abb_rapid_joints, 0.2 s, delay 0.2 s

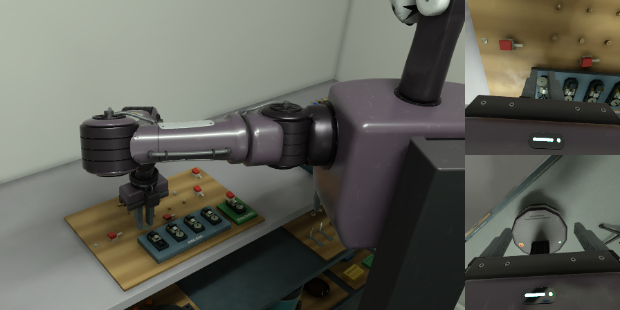R joints -4 2 -29 115 0 -110 29, 369 -58 41, 0 0 -100, 0 -100 0, 110. L joints 78 100 -100 113 -69 -7 -47, 302 475 61, 1 0 -100, 52 -85 0, 18. Torso joints 745. Base. Camera -682 472 888, 83 -17 -53, -15 -99 8
T_ROB_R: MoveAbsJ [-4.1,2.2,-28.9,114.9,0.0,-110.2,29.0], vmax, fine, tool0;
T_ROB_R: g_MoveTo 110.0;
T_ROB_L: MoveAbsJ [78.3,100.2,-100.1,112.9,-68.7,-6.8,-47.2], vmax, fine, tool0;
T_ROB_L: g_MoveTo 18.1;
Set_torso [745.2];
Set_base [0.0,0.0,0.0];

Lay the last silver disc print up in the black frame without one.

T_ROB_R: MoveAbsJ [-4.1,1.9,-28.6,114.8,-0.8,-110.2,29.4], vmax, fine, tool0;
T_ROB_L: MoveAbsJ [80.6,105.8,-105.0,122.3,-67.8,-10.4,-44.4], vmax, fine, tool0;
T_ROB_L: g_MoveTo 16.0;
Set_base [0.1,0.0,0.0];
